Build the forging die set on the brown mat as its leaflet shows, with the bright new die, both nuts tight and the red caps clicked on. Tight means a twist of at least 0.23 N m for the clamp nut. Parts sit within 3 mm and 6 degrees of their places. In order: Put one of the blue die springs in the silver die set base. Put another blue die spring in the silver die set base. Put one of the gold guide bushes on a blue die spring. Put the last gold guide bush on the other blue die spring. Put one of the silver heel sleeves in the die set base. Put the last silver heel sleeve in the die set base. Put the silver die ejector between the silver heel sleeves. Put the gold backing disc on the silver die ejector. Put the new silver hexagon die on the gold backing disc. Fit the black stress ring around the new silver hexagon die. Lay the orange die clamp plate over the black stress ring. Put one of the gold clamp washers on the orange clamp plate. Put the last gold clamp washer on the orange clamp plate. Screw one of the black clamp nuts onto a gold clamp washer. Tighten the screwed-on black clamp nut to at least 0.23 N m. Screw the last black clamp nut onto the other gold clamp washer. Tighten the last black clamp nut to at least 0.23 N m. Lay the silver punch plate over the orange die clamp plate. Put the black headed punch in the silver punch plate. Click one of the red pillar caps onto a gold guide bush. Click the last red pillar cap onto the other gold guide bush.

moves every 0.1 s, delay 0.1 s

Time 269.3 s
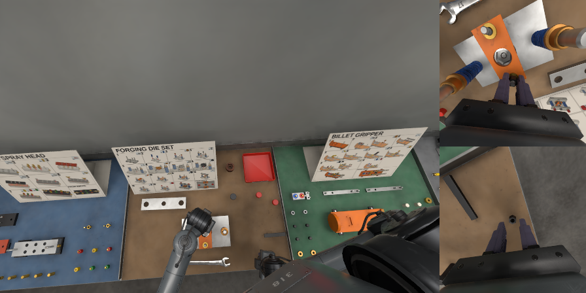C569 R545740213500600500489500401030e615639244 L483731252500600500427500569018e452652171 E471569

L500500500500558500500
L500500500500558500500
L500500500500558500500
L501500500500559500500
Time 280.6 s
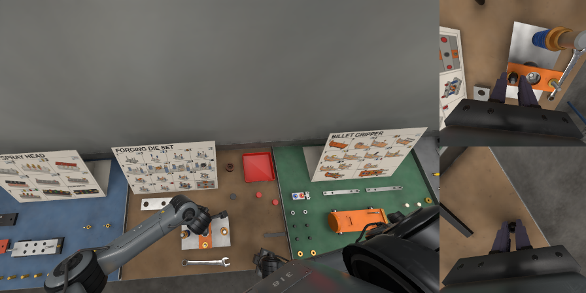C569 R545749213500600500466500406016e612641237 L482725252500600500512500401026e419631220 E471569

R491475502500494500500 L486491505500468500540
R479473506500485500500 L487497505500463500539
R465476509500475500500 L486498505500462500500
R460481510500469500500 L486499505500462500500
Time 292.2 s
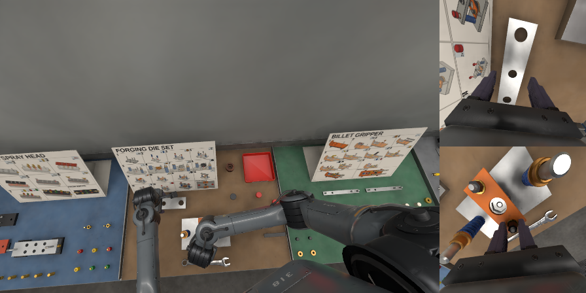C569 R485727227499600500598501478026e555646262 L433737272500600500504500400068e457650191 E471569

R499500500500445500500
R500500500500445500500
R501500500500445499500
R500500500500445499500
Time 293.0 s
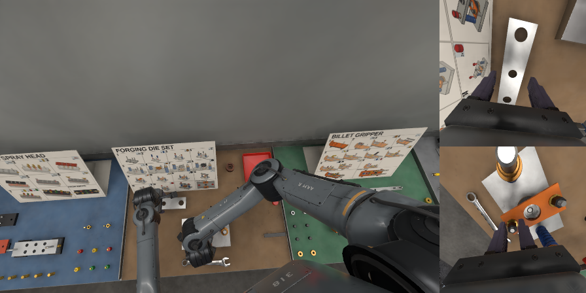C569 R485727227500600500509500600026e533631279 L433737272500600500504500400068e457650191 E471569

R500499500500445500500
R500500500500448499500
R500500500500468499500
R500500500500489500500
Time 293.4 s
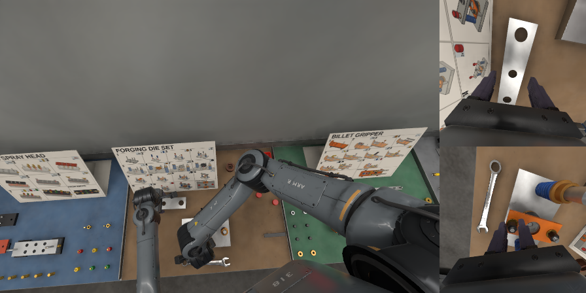C569 R485727227500600500437500577026e524623281 L433737272500600500504500400068e457650191 E471569

hold
hold
R499499499499502500474
R500500500500504500500
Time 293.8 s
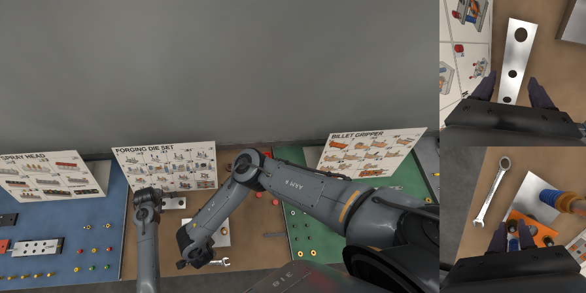C569 R485727227500600500434500575026e524623282 L433737272500600500504500400068e457650191 E471569

R500500500500507500500
R500500500500512500500
R499500500500529500500
R499500500500547500500
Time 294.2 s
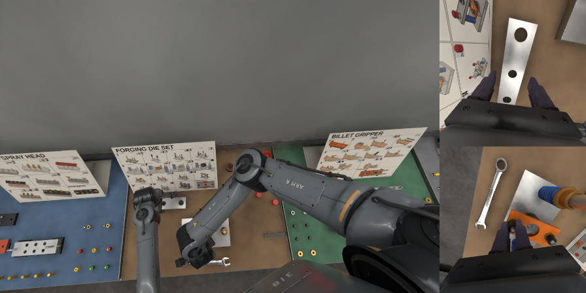C569 R485727227500600500447500585016e527626281 L433737272500600500504500400068e457650191 E471569

R499500500500555500500
R499500500500556500500
R499500500500555501500
R499500500500555500500
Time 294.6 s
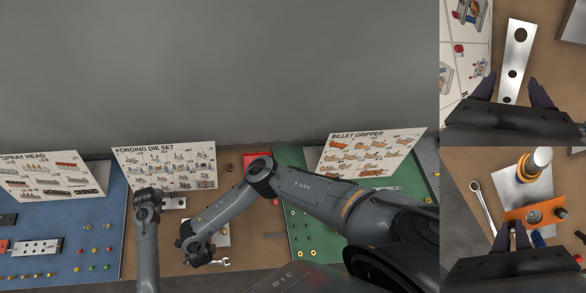C569 R485727227500600500526500597016e537634277 L433737272500600500504500400068e457650191 E471569

R499500500500556500500e527520482
R499500500500556500500
R499500501500555500500
R499500501500555500500
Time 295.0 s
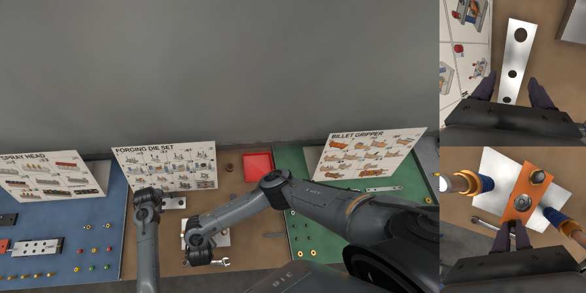C569 R485727227500600500590500544016e548642269 L433737271500600500504500400068e457650191 E471569

R499500501500556500500
R499500501500555500500
R499500501500555500500
R500500501500555500500
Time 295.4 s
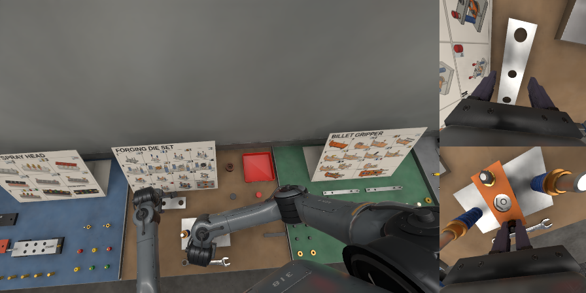C569 R485727227500600500592500462016e559648258 L433737271500600500504500400068e457650191 E471569

R500500501500555500500
R500500501500555500500
R500500500500555500500
R500500500500556500500
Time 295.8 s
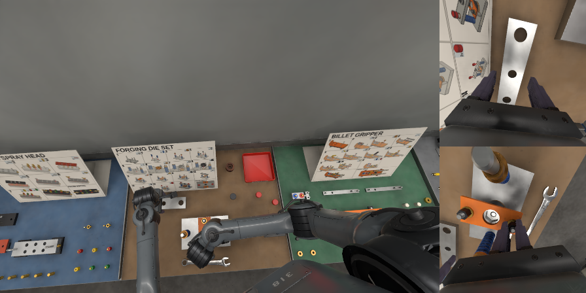C569 R485728227500600500532500405016e567650248 L433737271500600500504500400068e457650191 E471569

R500500500500555500500
R500500500500555500500
R500500500500555500500
R500500500500555500500
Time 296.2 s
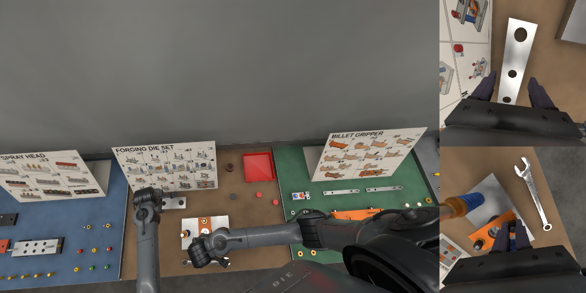C569 R485728227500600500449500414016e572650242 L433737271500600500504500400068e457650191 E471569

R500500500500555500500
R500500500500554500500
R500500500500554500500
R500500500500555500500
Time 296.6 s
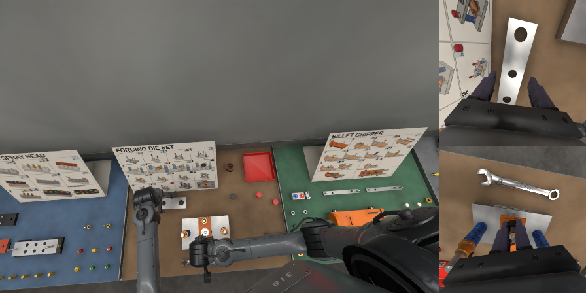C569 R485728227500600500402500481016e572650236 L433737271500600500504500400068e457650191 E471569

R500500500500555500500
R500500500500555500500e495499486
R500500500500555500500
R499500500500556500500
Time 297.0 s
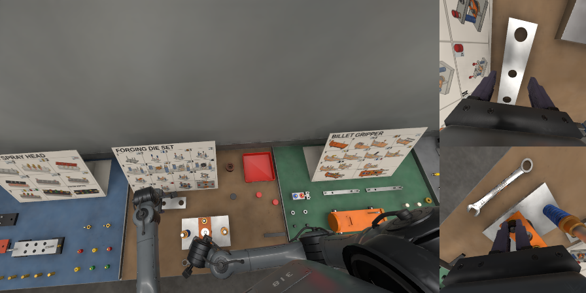C569 R485728227500600500421500561016e570650229 L433737271500600500504500400068e457650191 E471569

R499500500500555500500
R499500500500555500500e489495475
R499500500500555500500
R499500500500551500500
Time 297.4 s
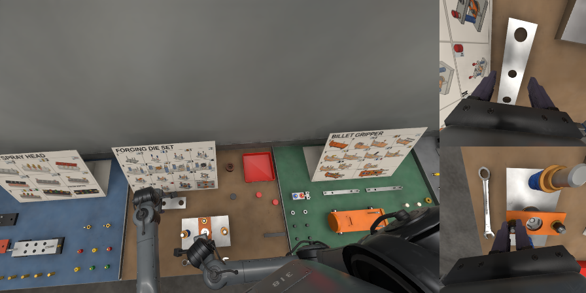C569 R485728227500600500494500600016e564648218 L433737272500600500504500400068e457650191 E471569

R500500500500531500500
R500500500500511500500
hold
hold
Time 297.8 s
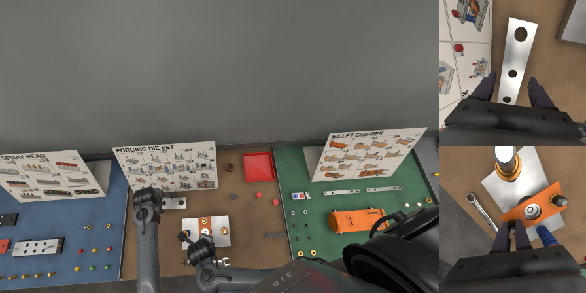C569 R485728227500600500533500595016e562646212 L433738272500600500504500400068e457650191 E471569

R499500500500498500510
R499500500500496500500
R499500500500493500500
R499500500500487500500e506504510
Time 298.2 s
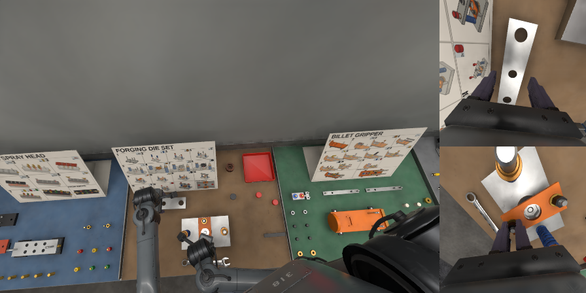C569 R485728227500600500529500596017e562646213 L433738272500600500504500400068e457650191 E471569

R500500500500470500500
R500500501500453500500
R500500501500446500500
R500500500500445501500e515505526
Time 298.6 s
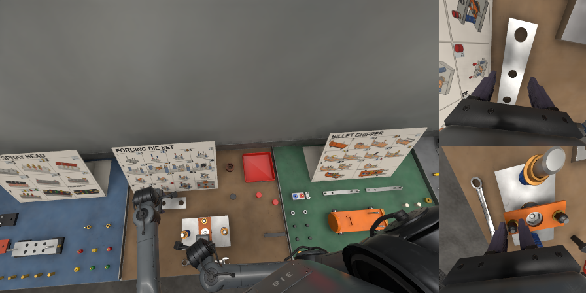C569 R485728227500600500476500597026e567649223 L433737272500600500504500400068e457650191 E471569

R500499500499445501500
R501500500499445500500
R499500499499445500500
R500500500500445500500
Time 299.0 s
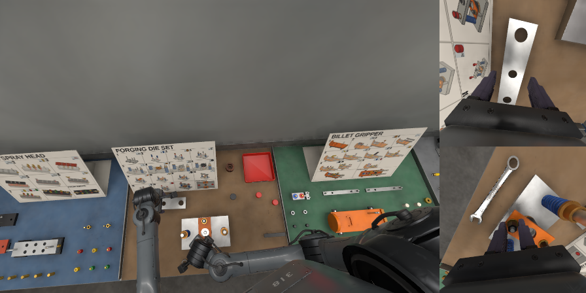C569 R485728227500600500411500546026e571650232 L433737272500600500504500400068e457650191 E471569

R500499501500445500500
R500500500499445500500
R500500500499445500500
R500500500500445500500
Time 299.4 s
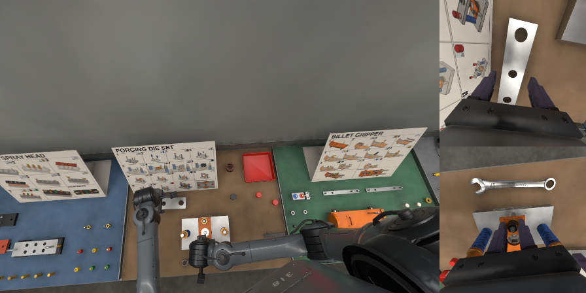C569 R485728227500600500407500464026e572650239 L433737272500600500504500400068e457650191 E471569

R500500500500445500500
R499500500499445500500
R500500500499445499500e491499514
R500500500500445500500
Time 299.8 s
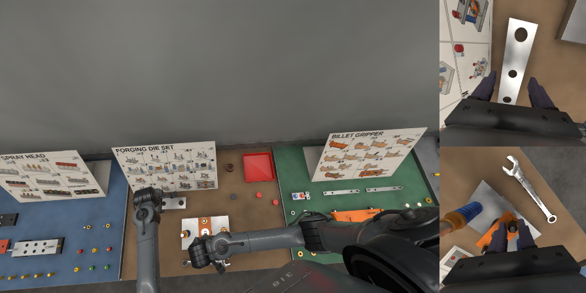C569 R485728227500600500466500406026e570650245 L433737271500600500504500400068e457650191 E471569

R499500500500445500500
R500500500500445499500
R500500499500445499500
R500500500499445500500
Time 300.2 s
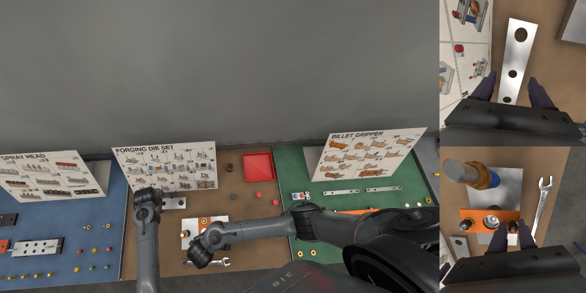C569 R485728227500600501548501412026e564649252 L433738272500600500504500400068e457650191 E471569

R500500500499445500500
R500500500500445499500
R499500500500445499500
R499500500500445500500
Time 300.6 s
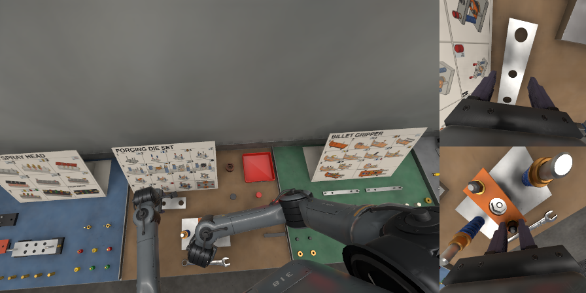C569 R485728227500600500598500478026e554646263 L433738272500600500504500400068e457650191 E471569

R500500501500445500500
R501500500500445499500
R500500500500445499500
R500500500499445500500
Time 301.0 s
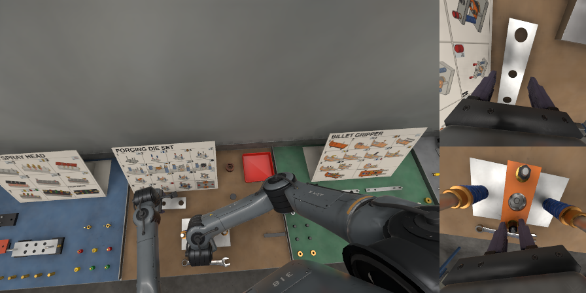C569 R485728227500600501581500559026e543639273 L433738272500600500504500400068e457650191 E471569

R500500500499445500500
R500500500500445500500
R500500499500444500500
R500499500500444500500
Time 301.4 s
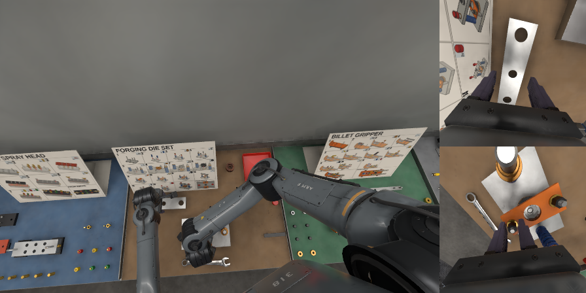C569 R485728227499600500509500600026e532630279 L433738272500600500504500400068e457650191 E471569

R500499500500445499500
R500500500500449499500
R500500500500468500500
hold
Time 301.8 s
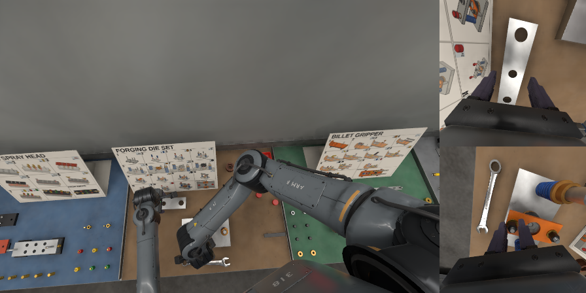C569 R485728227500600501437500577026e523623281 L433738271500600500504500400068e457650191 E471569

R500500499499499500500
hold
hold
R500500500500501500474
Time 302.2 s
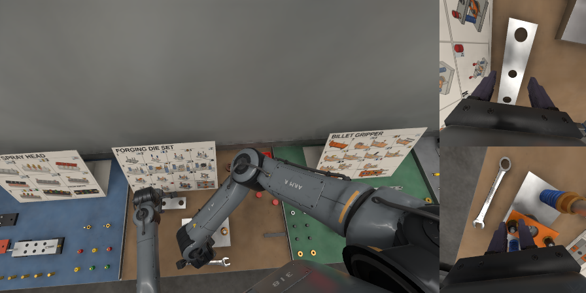C569 R485728227500600500434500575026e523622282 L433738272500600500504500400068e457650191 E471569

R500500500500503500500
R500500500500507500500
R500500500500513500500
R500500501500529500500
